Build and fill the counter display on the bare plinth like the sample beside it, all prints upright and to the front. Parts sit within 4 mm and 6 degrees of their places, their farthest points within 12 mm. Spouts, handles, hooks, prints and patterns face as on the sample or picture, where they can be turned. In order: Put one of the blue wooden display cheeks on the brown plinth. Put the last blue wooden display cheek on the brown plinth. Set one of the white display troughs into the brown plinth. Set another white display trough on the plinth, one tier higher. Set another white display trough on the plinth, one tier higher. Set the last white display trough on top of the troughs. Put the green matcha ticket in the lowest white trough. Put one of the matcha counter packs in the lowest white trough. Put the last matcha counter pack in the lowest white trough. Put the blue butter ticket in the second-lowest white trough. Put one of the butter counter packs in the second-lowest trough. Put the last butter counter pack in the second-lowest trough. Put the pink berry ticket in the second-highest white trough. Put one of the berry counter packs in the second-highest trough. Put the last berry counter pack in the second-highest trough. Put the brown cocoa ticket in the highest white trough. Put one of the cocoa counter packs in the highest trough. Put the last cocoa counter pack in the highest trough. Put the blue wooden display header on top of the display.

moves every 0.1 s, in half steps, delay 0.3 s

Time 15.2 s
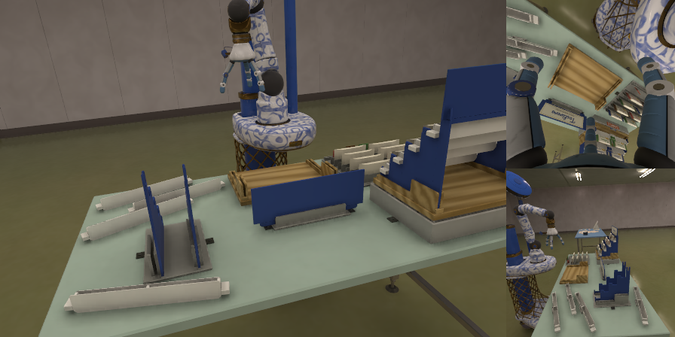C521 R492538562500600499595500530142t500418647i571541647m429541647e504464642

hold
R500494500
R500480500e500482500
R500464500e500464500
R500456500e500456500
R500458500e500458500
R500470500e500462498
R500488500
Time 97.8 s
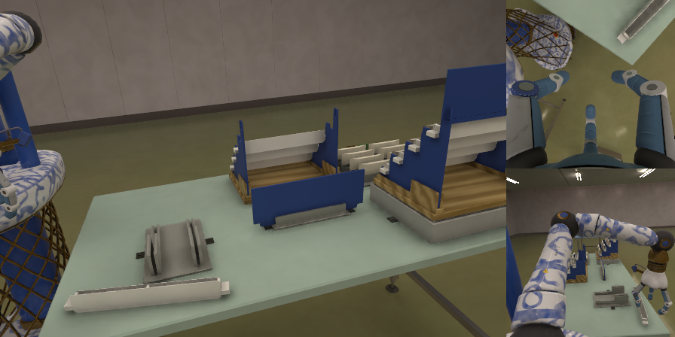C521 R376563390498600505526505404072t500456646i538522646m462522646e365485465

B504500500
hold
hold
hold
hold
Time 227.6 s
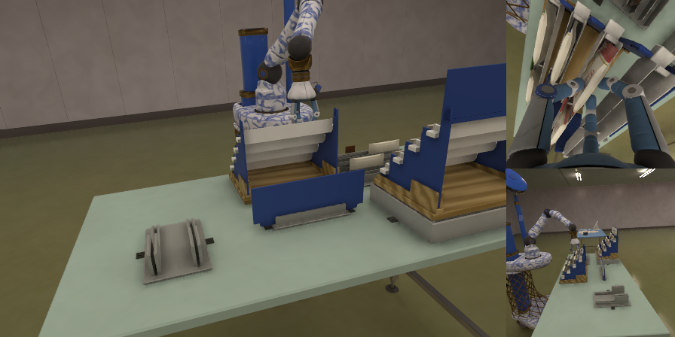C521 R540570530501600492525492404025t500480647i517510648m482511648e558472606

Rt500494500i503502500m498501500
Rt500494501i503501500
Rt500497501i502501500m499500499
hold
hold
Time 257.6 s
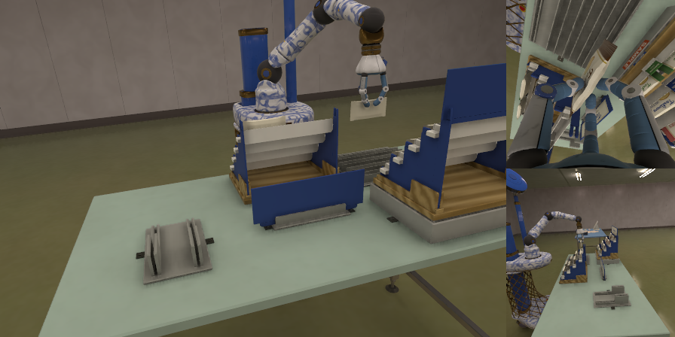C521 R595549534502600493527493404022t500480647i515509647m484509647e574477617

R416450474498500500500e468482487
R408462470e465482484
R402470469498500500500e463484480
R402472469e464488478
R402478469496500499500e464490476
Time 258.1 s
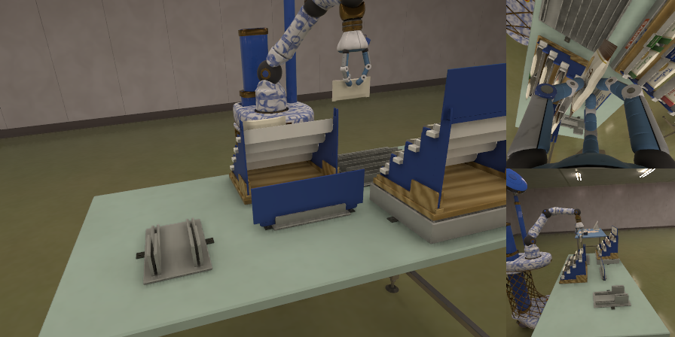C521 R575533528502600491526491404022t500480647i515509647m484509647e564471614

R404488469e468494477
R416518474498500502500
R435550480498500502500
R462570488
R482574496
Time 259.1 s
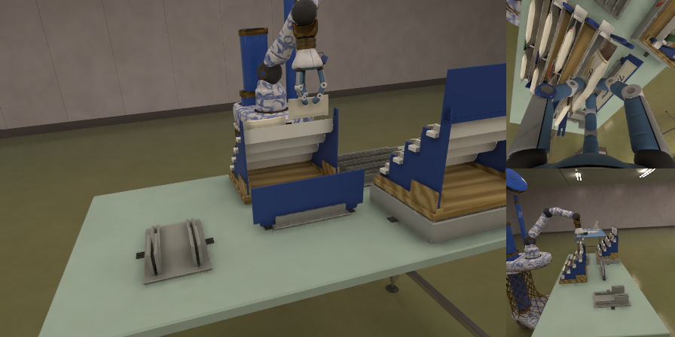C521 R543547517503599488526488404022t500480647i515509647m484509647e556471604

hold
R500502498502502500500
R500506498504504501500
R501512496
R500514498
R498518502e509510496
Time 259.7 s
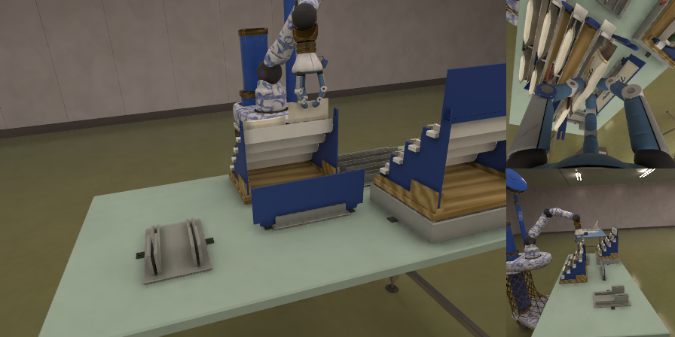C521 R543548517502599489525489404022t500480647i515509647m484509647e556472602

R498522502e509510496
R500524500
R500524500
R500520500
R500514500
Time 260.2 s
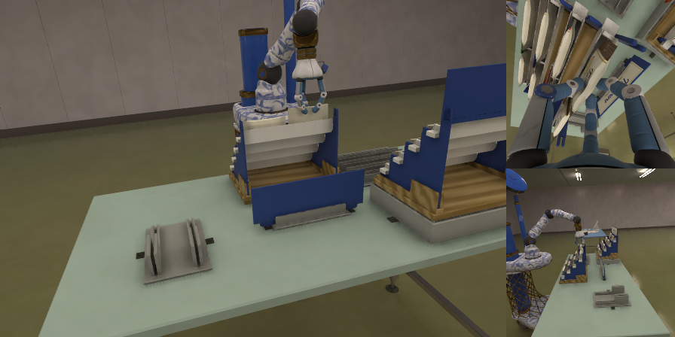C521 R543553517502599490525490404022t500480647i515509647m484509647e558474601

R500508500
R500502500
hold
hold
Rt500497499i503502500m497501500
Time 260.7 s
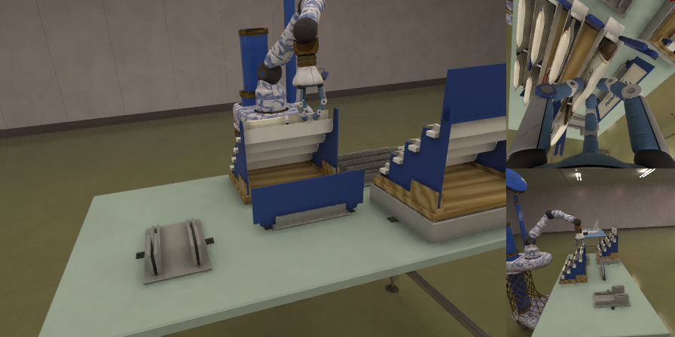C521 R543558517502599490525490404022t500480647i515509647m484509647e558475600

hold
Rt500496499
Rt500495500i503501500m497501500
Rt500495500
hold
hold
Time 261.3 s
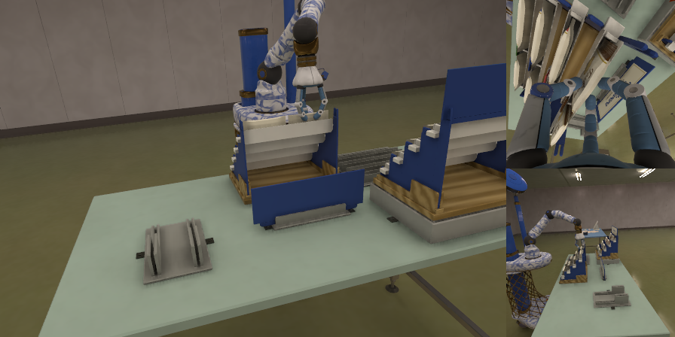C521 R543557517502599490525490404029t500475646i518511647m482511647e558475600

hold
hold
R500486500t500502500i503502500m497502500
R500472500
R500456502
R500446502
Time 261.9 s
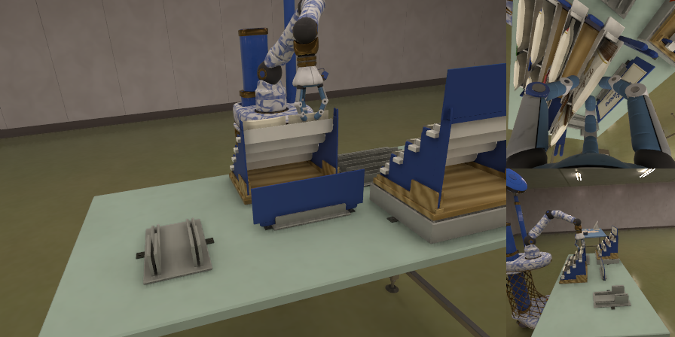C521 R544556517502599490525489404034t500472646i520511647m480511647e558475601

R500452500
R500466500
R500482500
hold
hold
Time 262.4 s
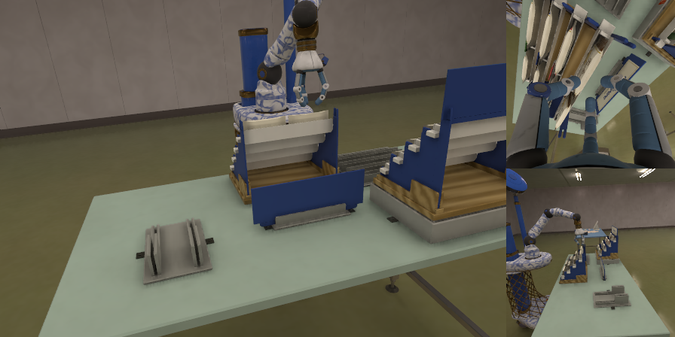C521 R543545517502599490525489404036t500474646i523513647m477513647e555472603

R500500500
hold
B505498499
B513495499
B522492498
B529489497
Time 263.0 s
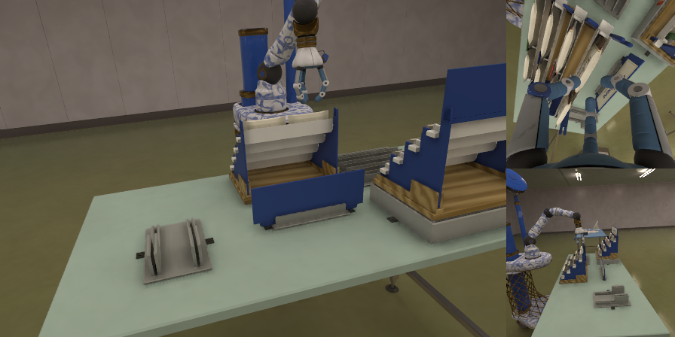C521 R543544517502599490524489404037t500474646i523513647m477513647e555472602

B534487496
B537486496
B537486496
B536487497
B531489497
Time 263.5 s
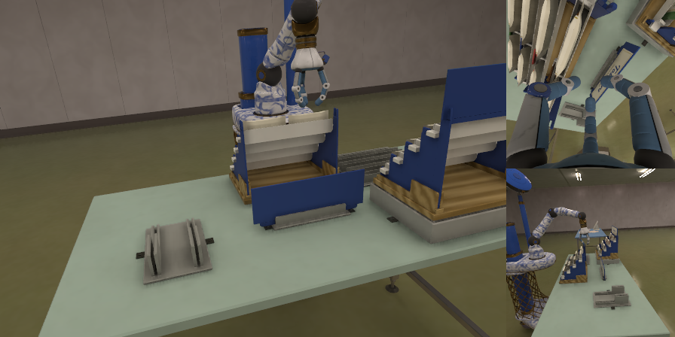C521 R540544499502599490523489403037t500474646i523513647m477513647e553472585

B524491497
B516494498
hold
hold
hold
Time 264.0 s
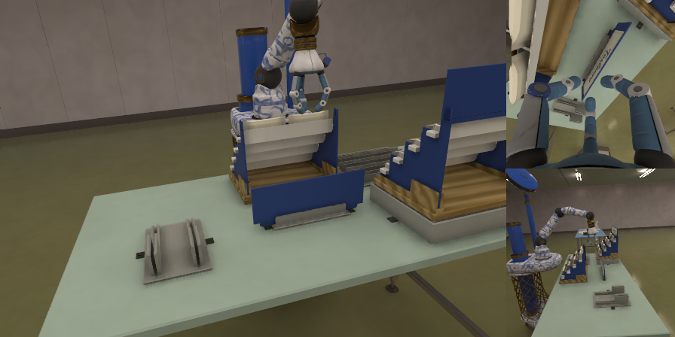C521 R537544482502599490522490403037t500474646i523513647m477513647e551472568

hold
hold
hold
R499496496
R499498487502500500500
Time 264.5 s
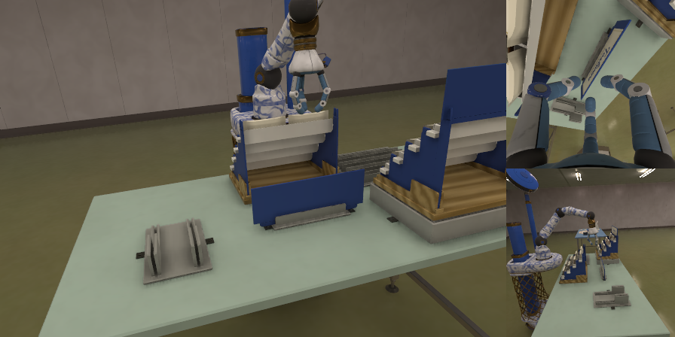C521 R537544482502599490522490403037t500474646i523513647m477513647e551472568

R497524477504498501500
R497556467506498501500
R497578458506498501500
R495586456506496501500
R495588456504496501500
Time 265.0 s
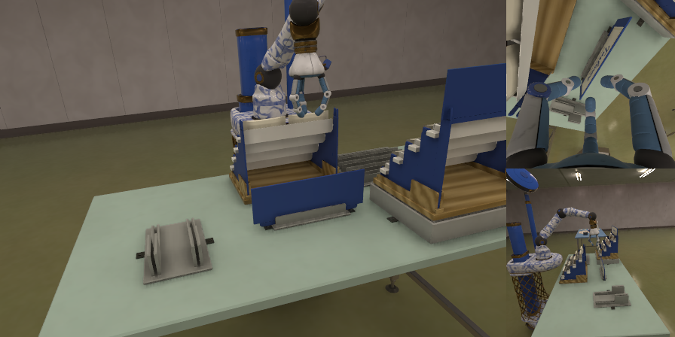C521 R537549478501600493523493403037t500474646i523513647m477513647e551477561

R496588454504498501500e498570442
R496584460504498501500
R497574469504498501500
R497554483
R499538494
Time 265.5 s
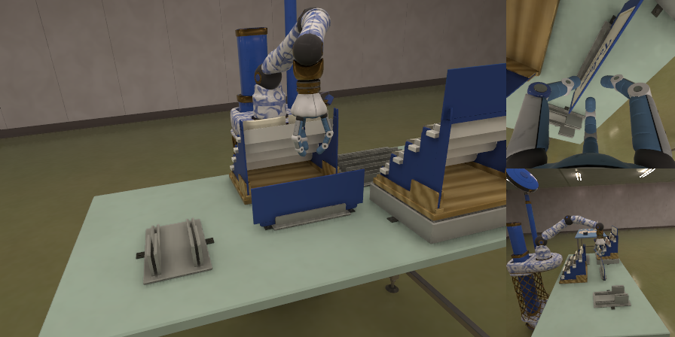C521 R536571467500600498526498403037t500474646i523513647m477513647e551491548

R500518498
hold
hold
hold
hold
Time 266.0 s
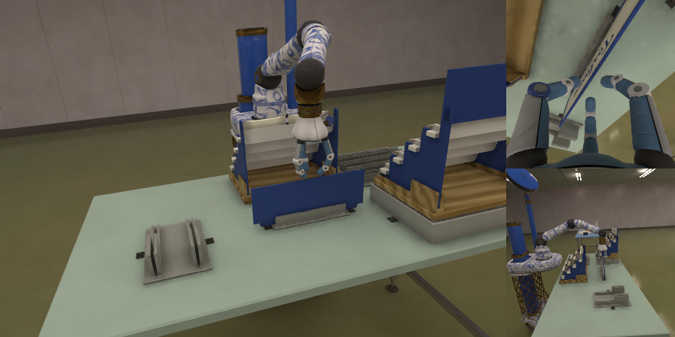C521 R536583463500600500526500404037t500474646i523513647m477513647e550500541

R500508502
R500520502
R500530500
R500532500
R500528502
R500522502
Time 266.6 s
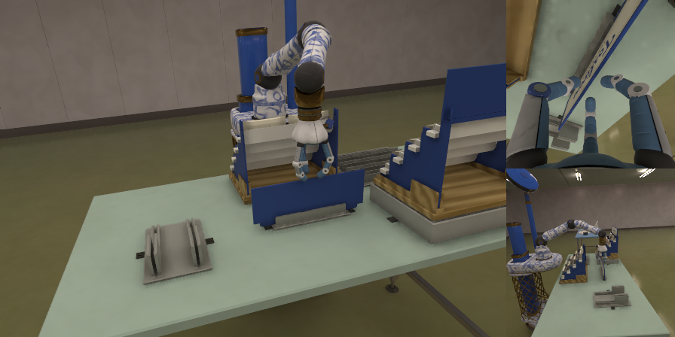C521 R536586464500600500526500404037t500474646i523513647m477513647e550501541

hold
R498502500
hold
hold
Rt500504502i496498501m504498501
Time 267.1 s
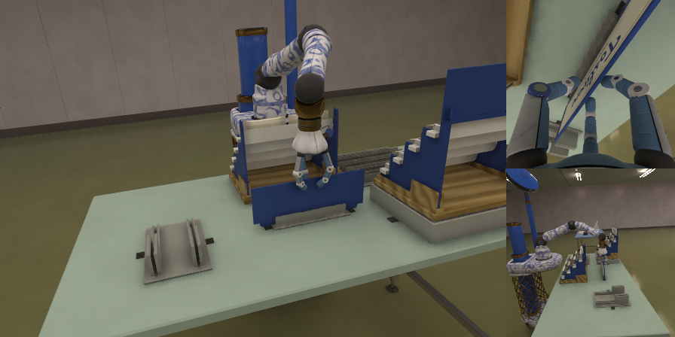C521 R536591464500600499526500404037t500474646i523513647m477513647e550503540

Rt500505501
Rt500505501
Rt500505501i496498500m504498500
Rt500506501i495497500m505497500
Rt500507499m505497499
Rt500509498i495497499m506497499
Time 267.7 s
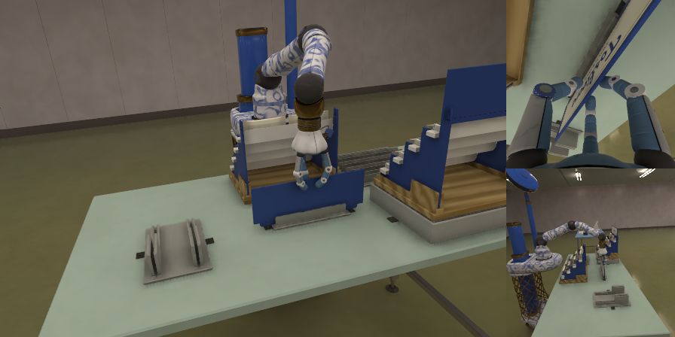C521 R536591464500600499526499404028t500479648i519511648m481511648e550503540

Rt500510497i496497499
Rt500509498i497498499
Rt500509497m502498499
Rt500510496i496497498m503497498
Rt500511495i495495497m504494497
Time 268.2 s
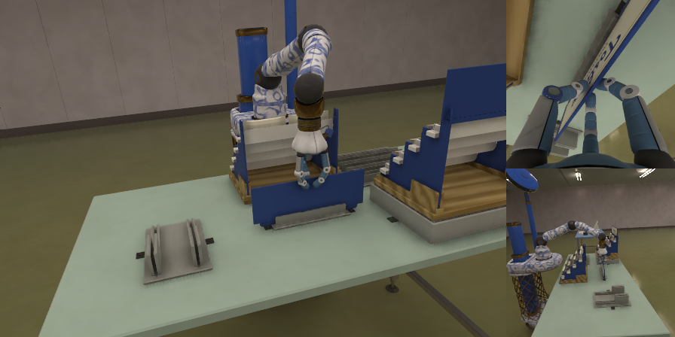C521 R536591464500600499526499404012t500490647i514508647m487508647e550503540

R500498500t500512494i494493496m504492496
R500486500t500513493i495491496m504490496
R500468500t500513492i495490496
R500448502e502480511
R499432504e501474515
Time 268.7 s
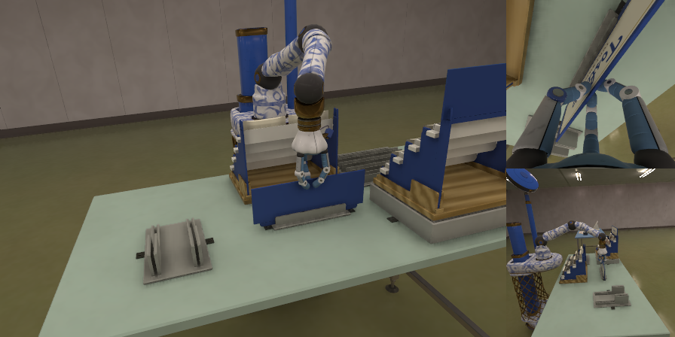C521 R536591464500600500526500404009t500493646i512509647m488509647e550503540

R499420512e499460522
R497416524e500450531
R494416538e503442542
R489418549498500500500e504438550
R490420557e503434560
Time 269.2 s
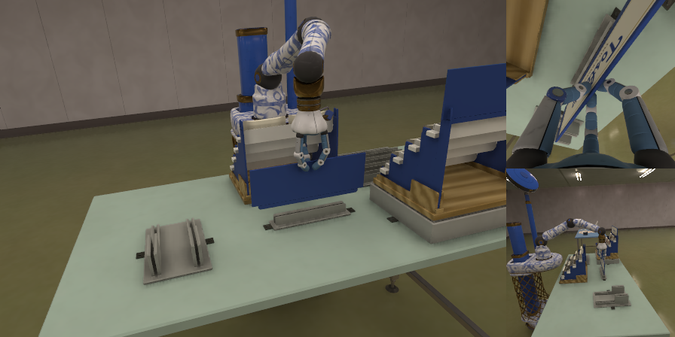C521 R535574466500600499526499404009t500493646i512509647m488509647e550493546

R489420561e499438561
R489422563500500500500
R489422563
R489422563500500500500
R489422563500500500500
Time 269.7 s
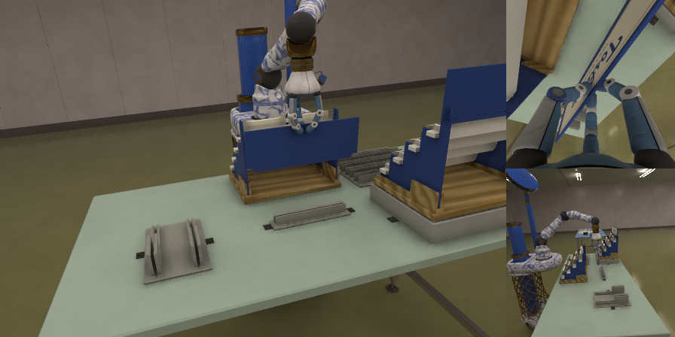C521 R533552480500600497526497404009t500493646i512509647m488509647e550475562

R489420563500500500500e477454571
R489422561500500500500e473458570
R490432557500500500500e466464564
R491446549e463470558
R495478534500500500500e476484536
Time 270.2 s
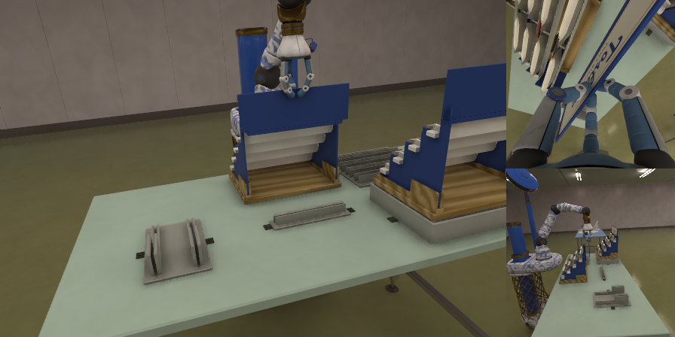C521 R529530497501600495526495404009t500493646i512509647m488509647e543461582

R497508516
R499514504
hold
hold
hold
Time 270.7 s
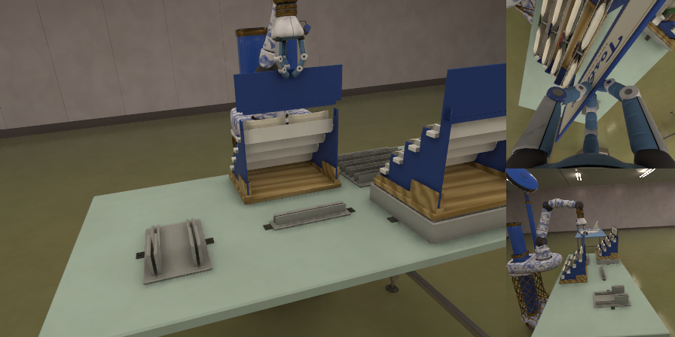C521 R528523507502600494526494404009t500493646i512509647m488509647e538457591

R500508502500498500500
R497518503
R497522503
R500522502
R500522500
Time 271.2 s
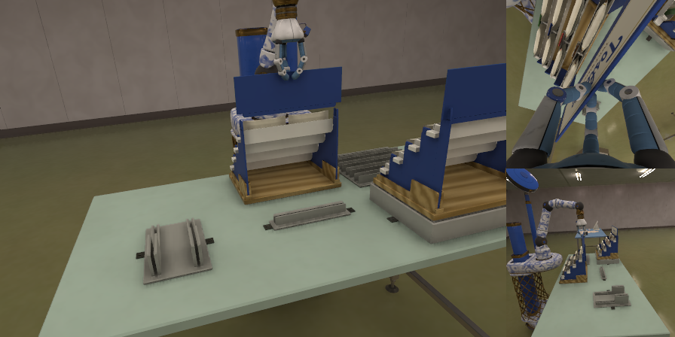C521 R527525507502600494527494404009t500493646i512509647m488509647e537457591

R500524500
R500528500
R500528502
R500522500
R500518500
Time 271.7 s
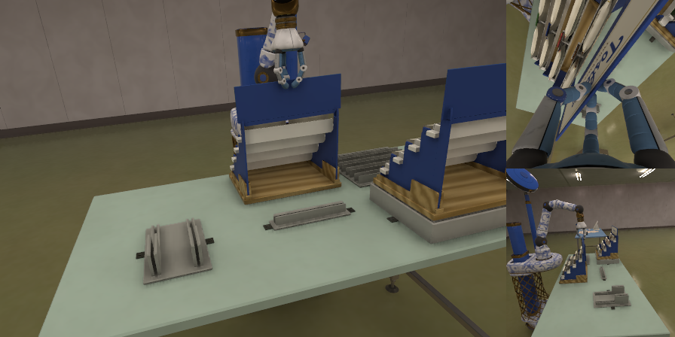C521 R527531507502600494527494404009t500493646i512509647m488509647e538457590

hold
hold
hold
Rt500495500i504502500m496502500
hold
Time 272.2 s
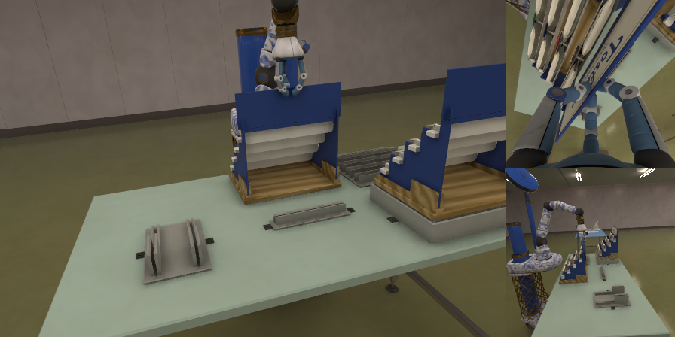C521 R527536507502600494527494404009t500493646i512509647m488509647e539457589

Rt500495499
Rt500495499i504502499m496502499
R500500500t500494501i504502500m496502500
Rt500496502i505502500m495502500
Rt500499502
R500500500
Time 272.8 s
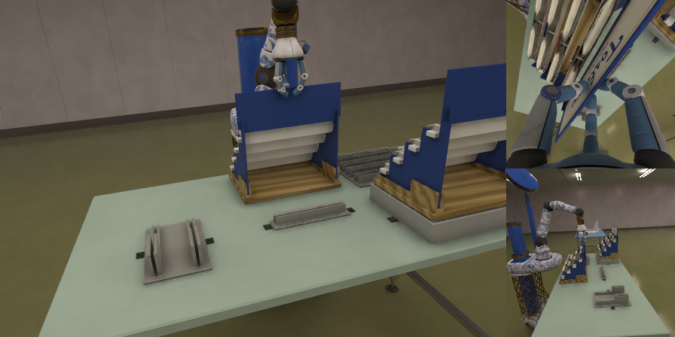C521 R527536507502600494527494404019t500487645i516511646m484511646e539457589

Rt500501500
Rm499500500
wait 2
R500484500t500490500i501500500
R500466500t500485500i506503500m495503500
R499444506t500481500i511505500m490506500
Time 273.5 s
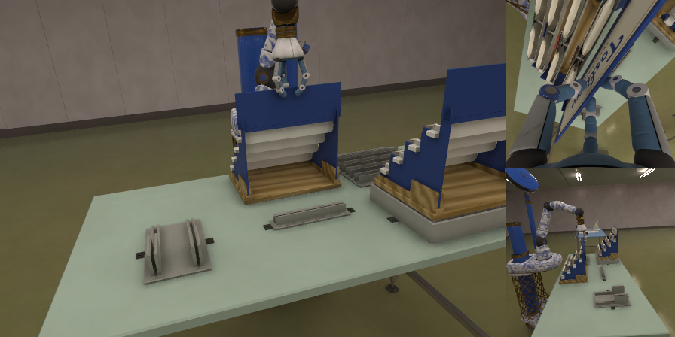C521 R527536507502600494527494404027t500485647i521513647m479513647e539457589

R497432514t500481500i514508500m486508500e481490521
R491444533t500486500i512507500m488507500e461482539
R487462552e400474556
R483480560502500500500m496502500e322480548
R482492553e314502528
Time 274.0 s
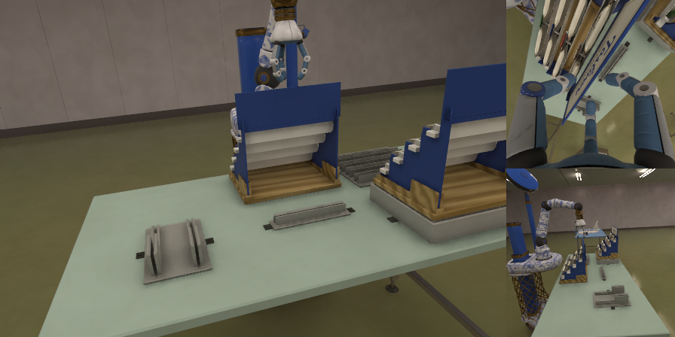C521 R527523509501600494527494404058t500462647i532518647m469519647e536456593

R484494548e368514525
R488492555
R486490566
R481490570500498500500
R484494556
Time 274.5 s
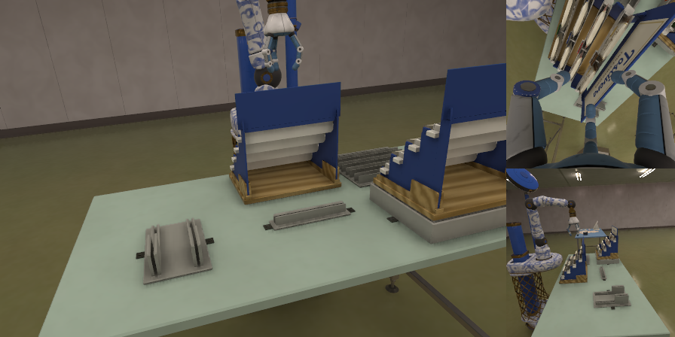C521 R522519526502600494527494404070t500457647i537522647m463521647e493454606

R492496537
R496498518504500501500
R499500506
hold
hold
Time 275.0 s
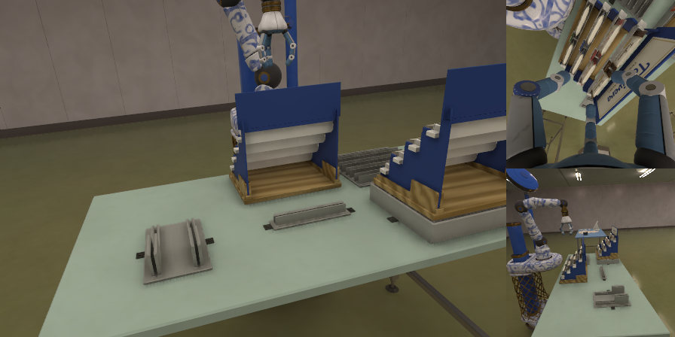C521 R519517538501600494527494404070t500457647i537522647m463521647e481459615

hold
hold
hold
hold
hold
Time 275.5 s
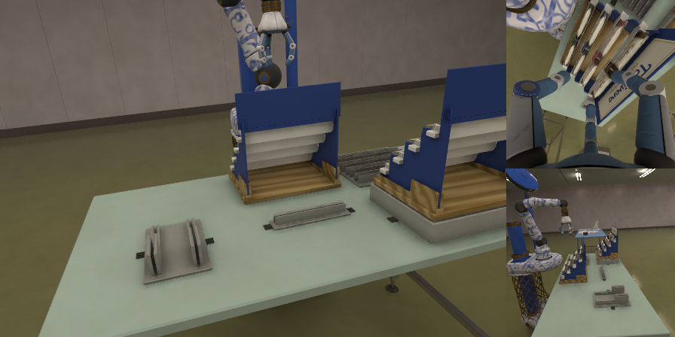C521 R519517538501600495527494404070t500457647i537522647m463521647e482458614

hold
hold
hold
hold
hold
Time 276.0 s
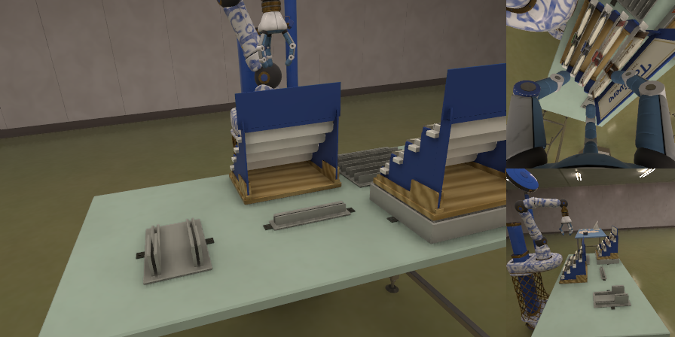C521 R519517538501600495527494404070t500457647i537522647m463521647e482458614

done
